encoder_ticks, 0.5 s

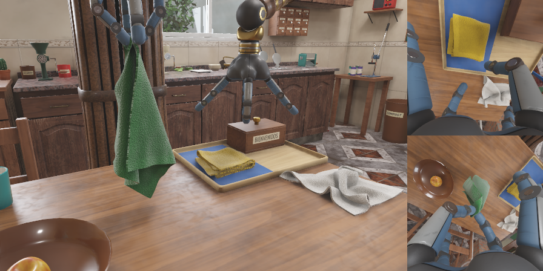R joints 47 64 -90 115 65 -100 -13, 596 -145 404, 1 1 -100, 20 98 1, 3, tips 0 -12 175, 116 0 177, 1 10 174, -116 0 177. L joints 55 71 -127 113 55 -67 36, 496 217 188, 0 -1 -100, -81 58 0, 65, tips 0 43 179, 146 0 158, 0 -42 179, -143 0 160. Torso joints 608. Base. Camera 1167 -307 389, -83 47 -30, 49 87 0
2577,2771,1029,3352,2792,905,1898,3,0,-12,175,116,0,177,1,10,174,-116,0,177,2674,2854,606,3338,2675,1287,2462,65,0,43,179,146,0,158,0,-42,179,-143,0,160,608,0,0,2048

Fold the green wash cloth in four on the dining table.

2577,2771,1029,3352,2792,904,1899,1,0,-8,173,115,0,177,0,3,169,-116,0,177,2674,2854,606,3339,2675,1287,2462,65,0,43,179,146,0,158,0,-43,179,-147,0,157,608,0,0,2048
